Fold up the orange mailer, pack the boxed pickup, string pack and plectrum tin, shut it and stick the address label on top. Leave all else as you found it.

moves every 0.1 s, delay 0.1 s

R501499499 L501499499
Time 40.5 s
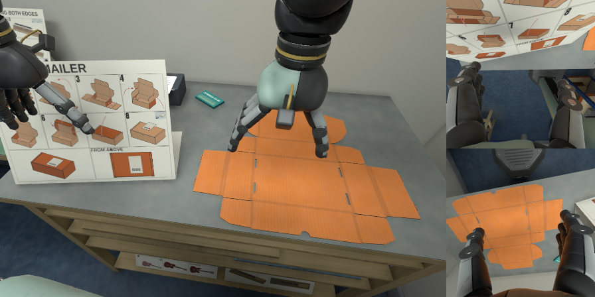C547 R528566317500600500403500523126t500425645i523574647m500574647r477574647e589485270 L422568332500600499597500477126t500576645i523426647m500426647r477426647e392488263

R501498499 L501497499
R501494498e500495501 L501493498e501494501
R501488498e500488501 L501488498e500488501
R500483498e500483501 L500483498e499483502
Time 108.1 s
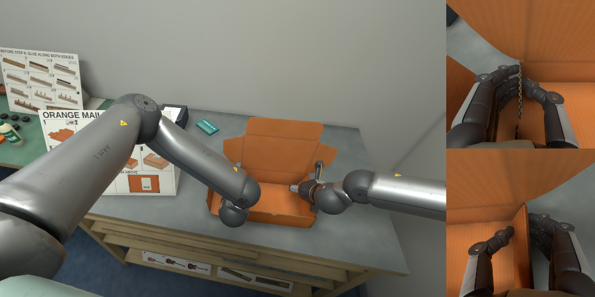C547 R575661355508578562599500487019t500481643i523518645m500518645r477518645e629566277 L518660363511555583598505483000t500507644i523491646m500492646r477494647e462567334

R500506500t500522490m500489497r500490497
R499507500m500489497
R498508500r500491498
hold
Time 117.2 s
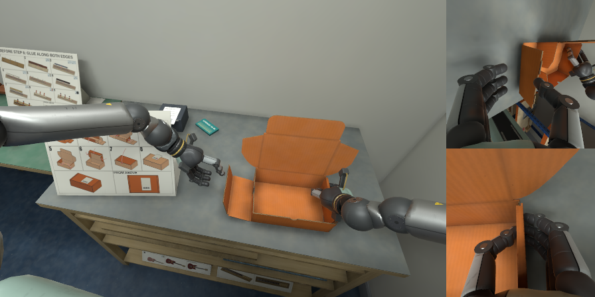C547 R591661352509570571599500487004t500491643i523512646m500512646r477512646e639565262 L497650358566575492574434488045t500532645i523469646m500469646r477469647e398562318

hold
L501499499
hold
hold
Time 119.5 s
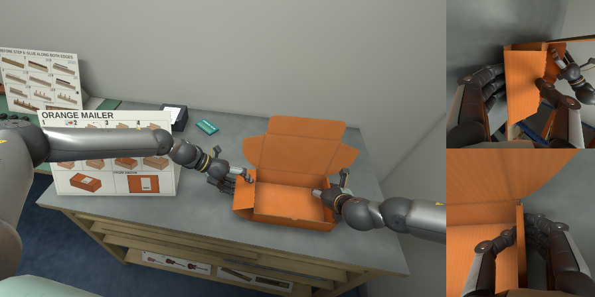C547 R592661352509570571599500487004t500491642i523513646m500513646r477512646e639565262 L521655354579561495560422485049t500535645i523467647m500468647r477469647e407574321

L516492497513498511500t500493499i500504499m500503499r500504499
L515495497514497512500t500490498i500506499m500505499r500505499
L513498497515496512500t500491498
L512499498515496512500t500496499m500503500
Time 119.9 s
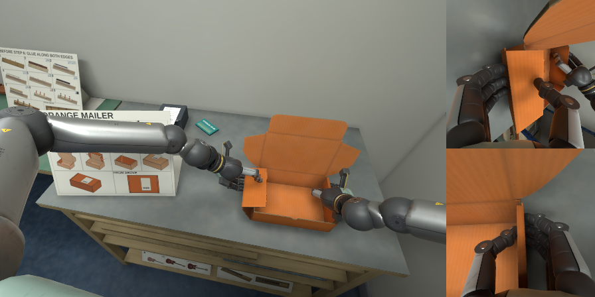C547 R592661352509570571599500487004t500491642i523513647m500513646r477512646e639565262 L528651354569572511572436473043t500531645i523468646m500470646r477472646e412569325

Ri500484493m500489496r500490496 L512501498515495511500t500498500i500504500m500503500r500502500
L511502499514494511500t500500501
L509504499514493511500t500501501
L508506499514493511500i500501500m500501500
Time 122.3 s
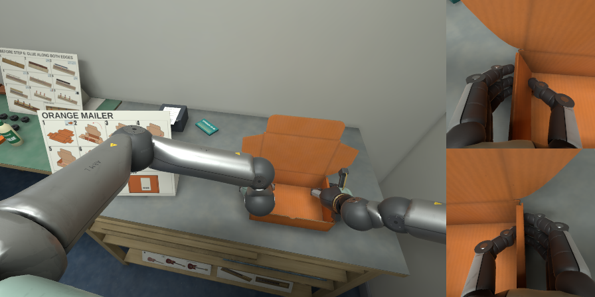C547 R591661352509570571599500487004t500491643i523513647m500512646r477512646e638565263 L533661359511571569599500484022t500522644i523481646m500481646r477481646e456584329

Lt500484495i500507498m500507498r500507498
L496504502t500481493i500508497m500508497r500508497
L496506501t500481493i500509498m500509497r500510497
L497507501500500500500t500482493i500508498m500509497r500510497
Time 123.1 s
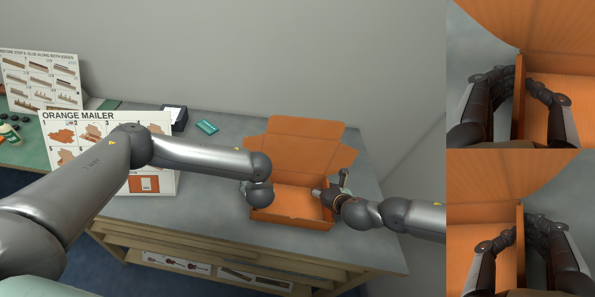C547 R591661353509570571599500487004t500491643i523513647m500512646r477512646e638565263 L533664361510576564599501484011t500515642i523485645m500485645r477485645e456583330

hold
hold
hold
L499501499503502497500
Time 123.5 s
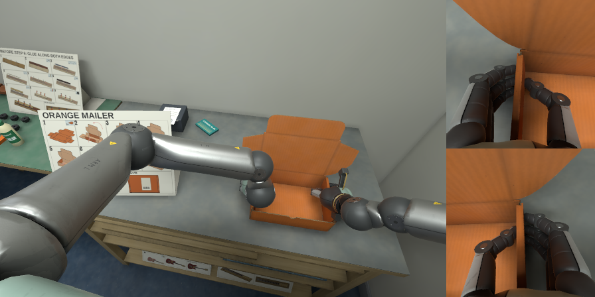C547 R591661353509570571599500487004t500491643i523513647m500512646r477512646e638565263 L533664361509576564599501485009t500513642i523486644m500486645r477486645e457583330

L500497498506504495500t500486494i500507498m500507498r500508498
L500499498510503495500t500488495i500506498m500507498r500508498
L500502498512502496500t500489496i500507498
L499507497511502497500t500491496m500508497r500509497
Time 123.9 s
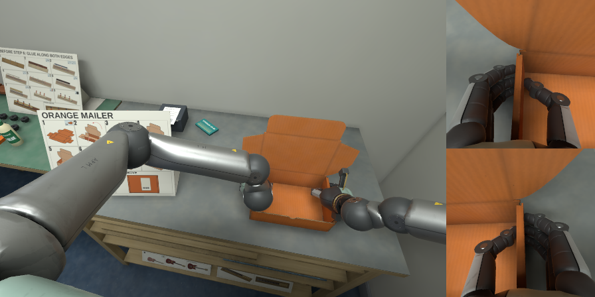C547 R591660352509570571599500487004t500491643i523513647m500512646r477512646e638565263 L533663361512573568599499483010t500512642i523485646m500485646r477485646e455583330

L498511498i500506498m500507498r500508498
L497514497509502499500
L497516497t500494497m500506498r500508498
L496517497510503502500
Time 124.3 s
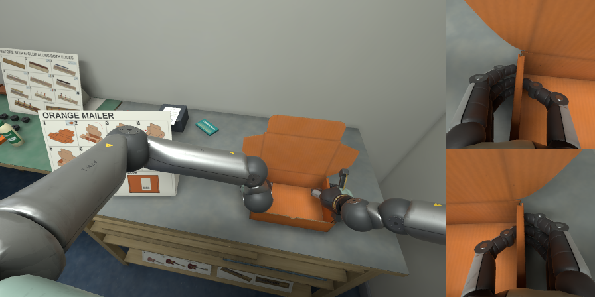C547 R592661353510570571599500487004t500491643i523513647m500512646r477512646e638565264 L534664362512571569599497486006t500509641i523485645m500485646r477484646e454585330

R499500501500500500500 L500500501501501500500t500494498i500505499m500507498r500509498
hold
hold
hold
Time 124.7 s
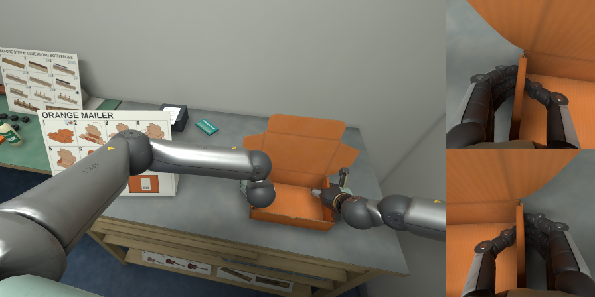C547 R591661352510570570599500486004t500491643i523513646m500512646r477512646e638565263 L533663361509575566599498488005t500509641i523488645m500487645r477486646e455586328

hold
L498500496504501501500t500493497
L497498495505502503500
L498498496504501502500
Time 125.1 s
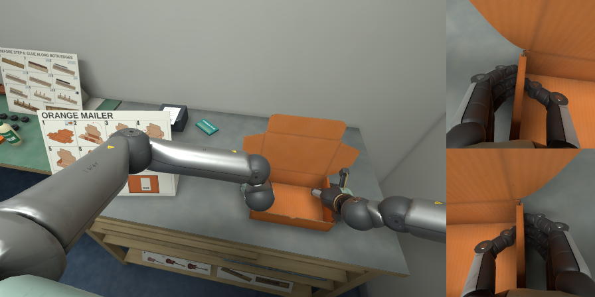C547 R591661352510570571599500486004t500491643i523513646m500512646r477512646e638565263 L533663361510572568599499487005t500509641i523487645m500486646r477486646e455586328

hold
L499500498503501500500t500492497i500506498
hold
hold
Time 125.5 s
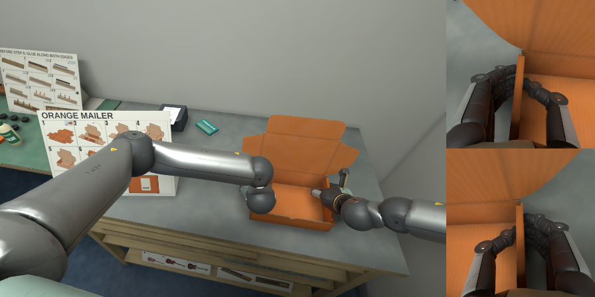C547 R591660352509570571599501486004t500491643i523512646m500512646r477512646e638565262 L533663360508572569599502487005t500509641i523487646m500486646r477487646e456587328

R494501495500504499500 L495500503503505499500
R488502491500509499500 L491499509503510499500
R484502490500511500500 L488500512502512499500
R484501490500511499500 L489500512502512499500
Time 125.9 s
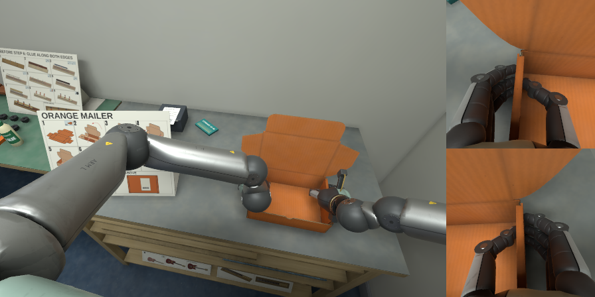C547 R589660350514570570598500480004t500491643i523512646m500512646r477512646e636566265 L531663362512571569598502480005t500509641i523486646m500486646r477487646e452581330

R483501489500511499500 L490500512503512499500
R484501490500510499500 L491499511503511498500
R490501494501506499500 L494499507502507498500i500507497m500507498r500507498
hold
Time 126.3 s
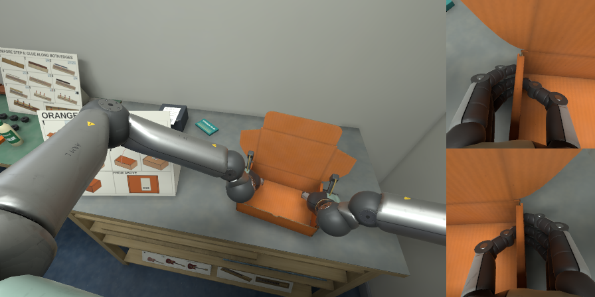C547 R583661346525570567594500465004t500491643i523512646m500512646r477512646e632574269 L528663367523572566594502465005t500509641i523487646m500487646r477487646e445569333

hold
Lt500491496r500508498
Rt500516492i500488495m500493498r500494498 Lt500493497i500505498m500505498r500506498
R499500499t500506497i500496498m500497499r500498499 L499499500t500498499i500502499m500502499r500502499
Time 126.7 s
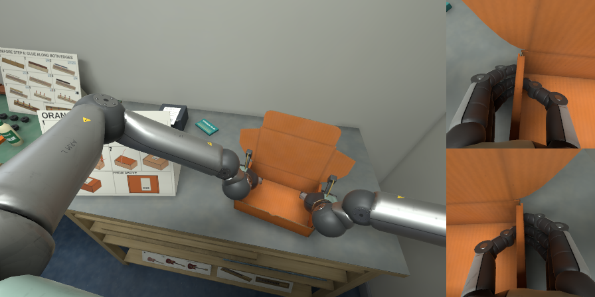C547 R582661346526570567593500463004t500491643i523512646m500512646r477512646e631576269 L528663368525572565593501463005t500509642i523487646m500487646r477487647e444568334

R499499499t500499500i500501500m500501500r500501500 L499498500t500501500i500499500m500499500r500499500
R500498499 L499497500
R500497499t500499500m500501500r500501500 L499497499t500501500i500499500m500499500r500499500
Ri500501500m500501500r500501500 L499498499i500499500m500499500r500499500
Rt500498500i500503500m500503500r500503500 Lt500502500i500497500m500497500r500497500
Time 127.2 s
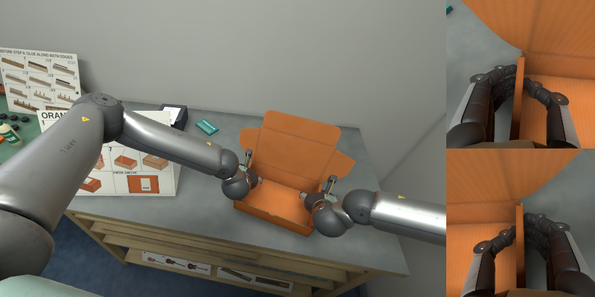C547 R582660345526570567593500463008t500488643i523514647m500514646r477513646e631575269 L528662368525571566593501463008t500511642i523485646m500485646r477485647e443567333

R499499499500500500500t500492500i500506500m500507500r500507500 Lt500509501i500493500m500493500r500493500
Rt500486501i500509500m500510500r500510500 Lt500516502i500489500m500490500r500490500
Rt500481500i500511500m500512500r500512500 Lt500517502i500489501m500490500r500489500
Rt500482500i500509500m500508500 Lt500511502m500493500
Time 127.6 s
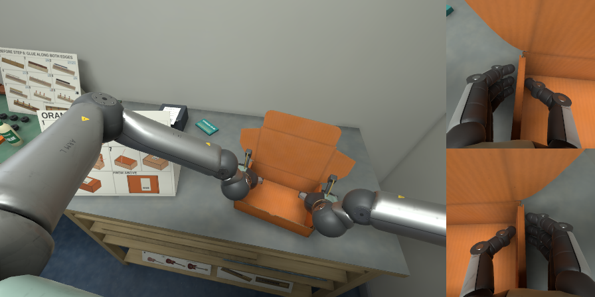C547 R582660345526570567593500463021t500481644i523519647m500520646r477519646e631576269 L528662368526570566593501463021t500518643i523479646m500480646r477480647e443567334

Rt500485500m500505500 Lm500496500r500496500
hold
Lm500499500
Rt500499500 Lt500501500
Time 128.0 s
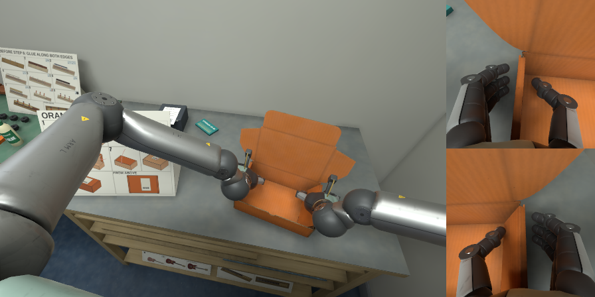C547 R582660345526570567593500463047t500463644i523528647m500528647r477528646e631575269 L528662368526570566593501463038t500529645i523472647m500473646r477472647e443567334

R499499499t500502500 L499499499
R498498498t500504501 L498498499
Rt500505501
R499499499t500506501
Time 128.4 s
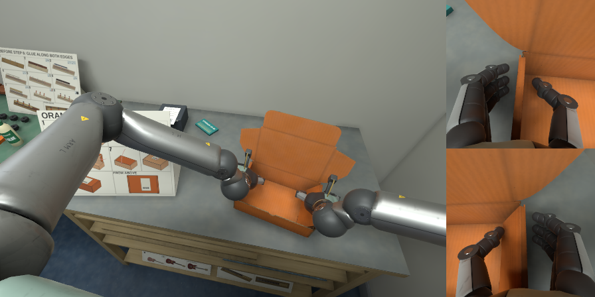C547 R582660345526570567593500463048t500463644i523528647m500528647r477528646e631576269 L527662368526570566593501463039t500529645i523472647m500472646r477472647e443567334

Rt500506500
Rt500506500
Rt500506500
hold
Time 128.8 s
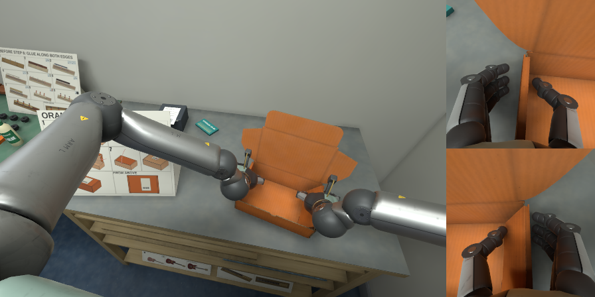C547 R582660345526570567593500463042t500468645i523528647m500528647r477528646e631576269 L527662368526570566593501463039t500530645i523472647m500472646r477472647e443567334

Rt500504499
hold
hold
Rt500501500
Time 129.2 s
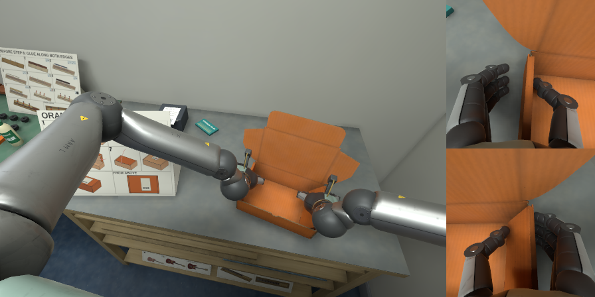C547 R582660345526570567593500463038t500472645i523528647m500528647r477528646e631576269 L527662368526570566593501463039t500530645i523472647m500472646r477472647e443567334

Rt500499500
R497501500496503501500
R495503500491507503500
R497503499490507503500t500499500
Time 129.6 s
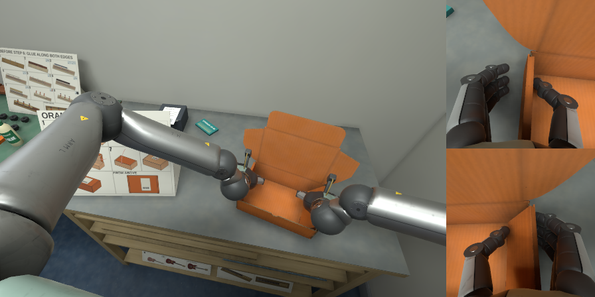C547 R581660345527573563592500460039t500472645i523529647m500528647r477528646e630578269 L527662368526570566593501463039t500530645i523472647m500472646r477472647e443567334

L499500500
R499500498t500499500
R499500498
Ri500496500m500497500r500497500
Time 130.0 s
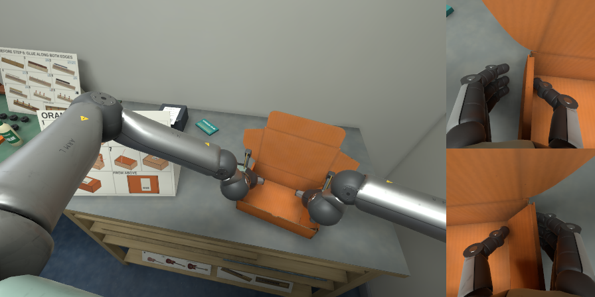C547 R581661345529577556590499456040t500471645i523529647m500528647r477528646e627583271 L527662368526570566593501463039t500530645i523472647m500472646r477472647e443567333

Ri500495500m500495500r500496500
Ri500495500m500495500r500496500
Ri500500499m500495500r500496500
Ri500501500m500501500r500496500
